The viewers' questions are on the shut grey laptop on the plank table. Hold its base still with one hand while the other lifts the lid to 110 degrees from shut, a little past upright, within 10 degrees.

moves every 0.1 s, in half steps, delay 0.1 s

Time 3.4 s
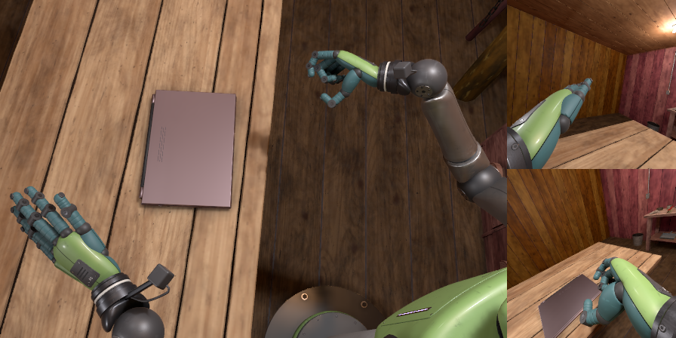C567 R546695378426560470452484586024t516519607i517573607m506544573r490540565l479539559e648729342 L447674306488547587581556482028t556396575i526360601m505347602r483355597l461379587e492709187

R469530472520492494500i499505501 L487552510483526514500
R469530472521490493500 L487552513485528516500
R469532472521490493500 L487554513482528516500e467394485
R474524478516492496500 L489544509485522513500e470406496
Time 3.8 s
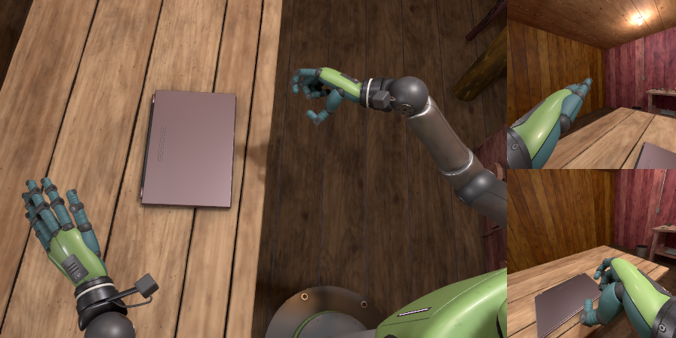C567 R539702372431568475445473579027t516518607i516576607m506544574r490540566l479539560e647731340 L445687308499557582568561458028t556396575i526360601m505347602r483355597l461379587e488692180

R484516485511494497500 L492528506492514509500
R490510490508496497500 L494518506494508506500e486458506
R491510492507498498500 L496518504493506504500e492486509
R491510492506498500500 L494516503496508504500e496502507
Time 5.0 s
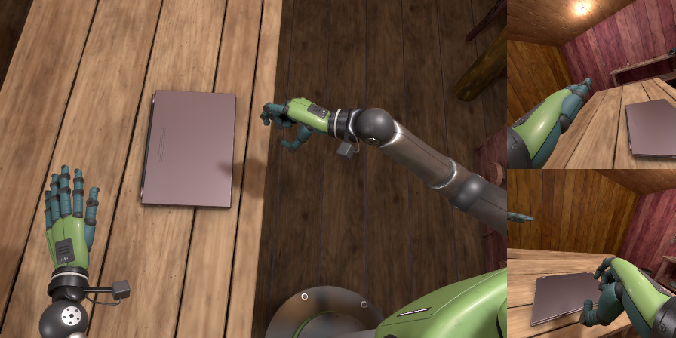C567 R526716361441580488432458559027t516518607i516576607m506544574r490540566l479539560e643733337 L441710313513577563531557424028t556396575i526360601m505347602r483355597l461379587e479686190

R470538471520490494500e497492511 L490562516482526516500
R469544472521490493500e499488516 L489566514482526516500
R470548474521490493500e492498503 L490568516485528516500
R468548469521490495500e486506489 L490570516485528516500
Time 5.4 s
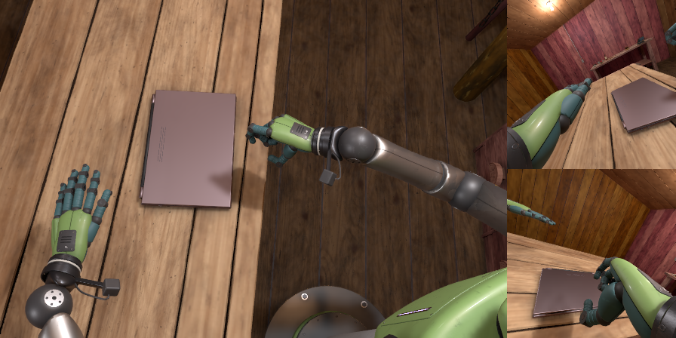C567 R520725355446584497425453547027t516518607i516576607m506544574r490540566l479539560e641732338 L438725316515586549508548413028t556396575i526360601m505347602r483355597l461379587e475690200

R468550469521490495500 L490572516482526516500
R470554471521490493500 L492576517482526516500
R470558471521490493500 L492580517482526516500
R471558472518490496500 L492580514483526514500
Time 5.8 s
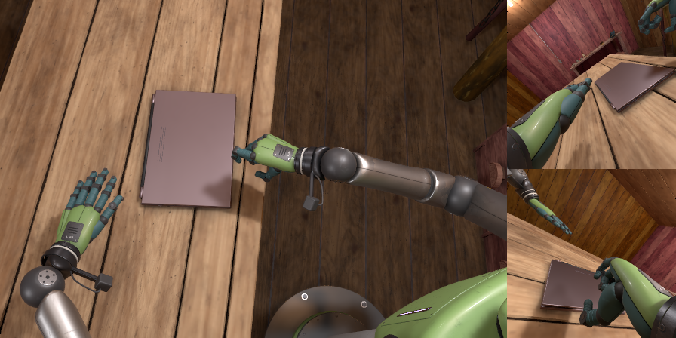C567 R513736349450586507420450533027t516518607i516576607m506544574r490540566l479539560e638733336 L436741319513593534484536408028t556396575i526360601m505347602r482355597l461379587e474700215

R474550475511494497500 L493574513487520513500
R480542480507498498500 L494564511492514509500
R486530486504498499500 L494550506
R491520492 L496534504
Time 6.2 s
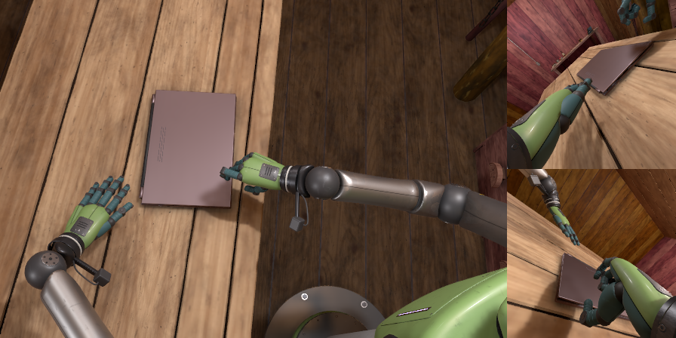C567 R508747344452587513417450524027t516518607i516576607m506544574r490540566l479539560e634736331 L434756321509597524468526409028t556396575i526360601m505347602r483355597l461379587e475706229

R496508496 L497516503499500501500
hold
hold
hold
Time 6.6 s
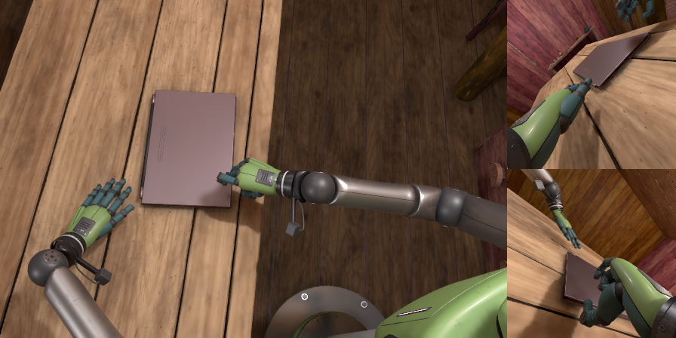C567 R506750343452587514416450523027t516518607i516576607m506544574r490540566l479539560e633736330 L433762322509597522466524409028t556396575i526360601m505347602r483355597l461379587e475707232

R494522506 L503520506
R489542509500502500500 L509540511
R486542506 L513544510
R487532502 L511536503
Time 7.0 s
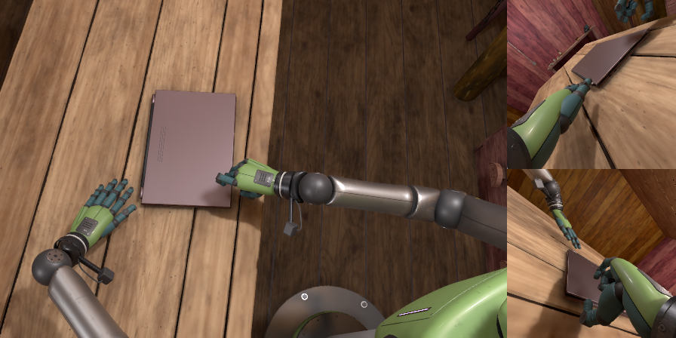C567 R505755344452587514416450523027t516518607i516576607m506544574r490540566l479539560e633737329 L434766323509597522466524409028t556396575i526360601m505347602r482355597l461379587e477709234

R486522500 L510526498
R484512499 L510516498
R482504499 L508510500
R480500500 L508508500i501497496
